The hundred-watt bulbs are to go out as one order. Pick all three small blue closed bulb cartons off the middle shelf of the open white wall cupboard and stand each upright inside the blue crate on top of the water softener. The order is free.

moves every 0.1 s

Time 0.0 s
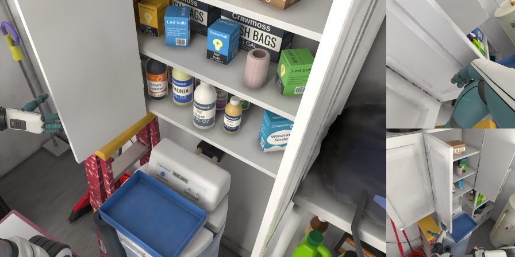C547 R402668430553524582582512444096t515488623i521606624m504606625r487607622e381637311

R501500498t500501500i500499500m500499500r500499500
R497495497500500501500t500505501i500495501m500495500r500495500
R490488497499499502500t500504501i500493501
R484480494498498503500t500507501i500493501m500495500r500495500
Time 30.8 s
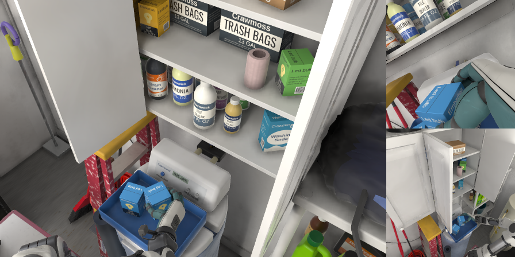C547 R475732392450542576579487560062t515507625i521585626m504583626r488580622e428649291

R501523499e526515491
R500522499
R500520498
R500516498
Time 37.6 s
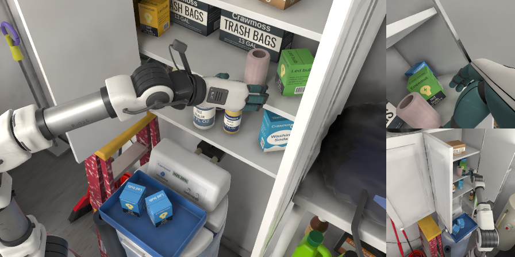C547 R529623402544544578587500451081t515499625i521594626m504595626r488595622e395631342

hold
hold
hold
R505502505
R510503515
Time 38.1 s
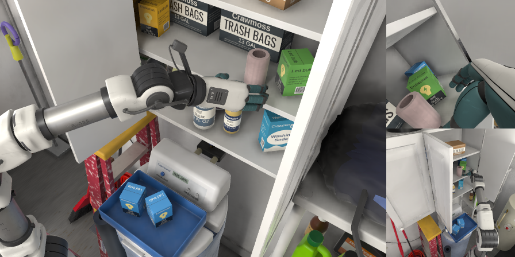C547 R529623403544544578587500451081t515499625i521594626m504595626r488595622e396631342

R515505521
R516506524
R515507523
R514506520
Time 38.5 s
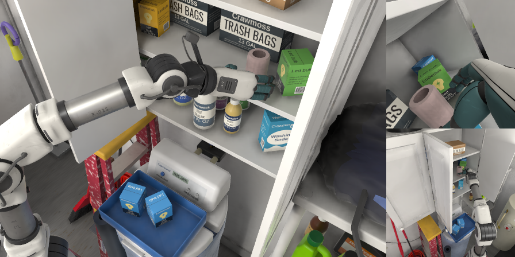C547 R535626415544544578587500451081t515499625i521594626m504595626r488595622e405632345

R511504515
R508504511
R505503504
hold
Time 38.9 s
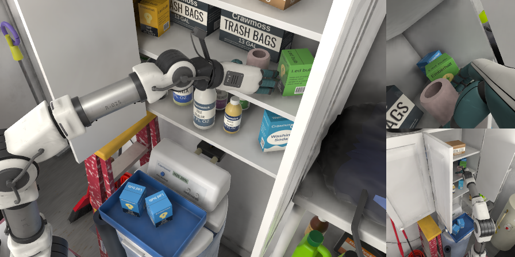C547 R539627421544544578587500451081t515499625i521594626m504595626r488595622e410632347

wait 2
R501501497
Rt500503500i500496500m500496500r500496500
hold
Rm500496500r500496500
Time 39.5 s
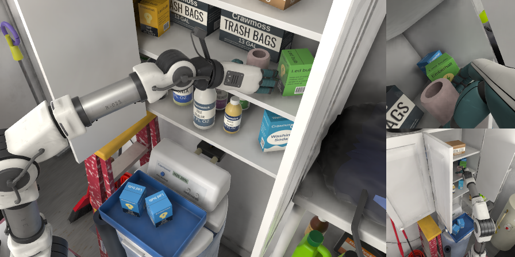C547 R539627421544544578587500451076t515501625i521591626m504592626r488592622e410632347

Rt500503500i500496500m500495500r500496500
Rm500495500r500496500
Rt500503500i500496500m500495500r500496500
Ri500496500m500495500r500496500
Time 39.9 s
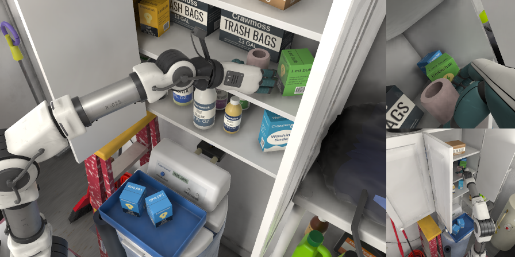C547 R539627421544544578587500451068t515504625i521587626m504586626r488587622e410632347

Rt500503500i500496500m500495500r500496500
Ri500496500m500495500r500495500
Rt500503500i500496500m500495500r500495500
Rt500503500i500495500m500494500r500495500
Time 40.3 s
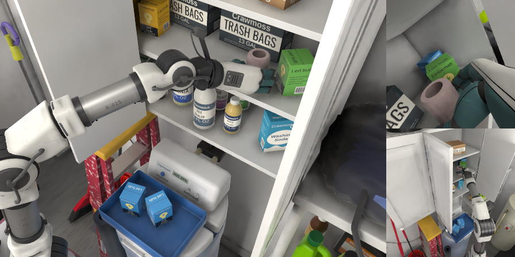C547 R539627421544544578587500451059t515507625i521582626m504580626r488581622e410632347

Ri500496500m500494500r500495500
Rt500503500i500495500m500494500r500495500
Rt500503500i500495500m500494500r500495500
Rt500498500i500494500m500500499r500494500
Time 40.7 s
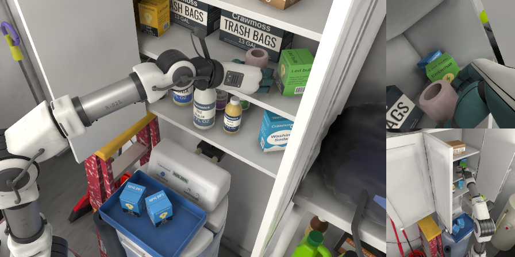C547 R539627421544544578587500451052t515509625i521576626m504575626r488575622e410632347

Ri500494499r500494500
Ri500494499r500494500
Rt500504500i500499500m500498500
Rt500510500i500498500m500496500
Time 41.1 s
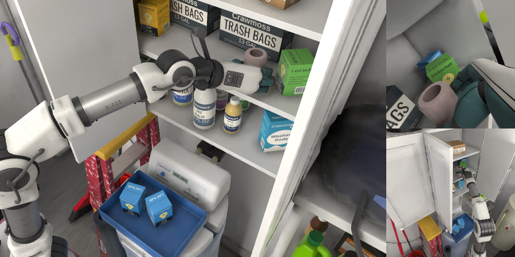C547 R539627421544544578587500451052t515506625i521572625m504575625r488569622e410632347

Rt500513499i500497499
Ri500496499
Ri500494499m500496499r500497499
hold
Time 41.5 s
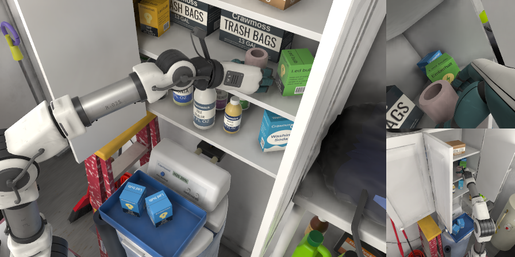C547 R539627421544544578587500451049t516509624i521573625m504573625r488569622e410632347

hold
R499497498500499500500
R497493502500498500500
R493494509500496500500
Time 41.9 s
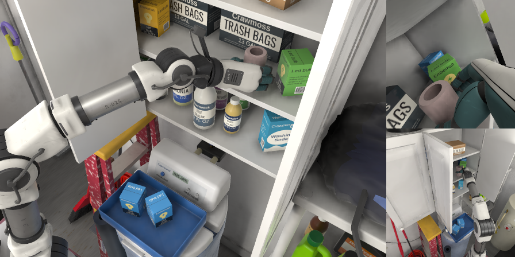C547 R538625422544544579588500452049t516508624i521572625m504572625r487569622e410632347

R488498517500494500500
R485500524500492500500
R484500528500491500500
R486501530501490501500
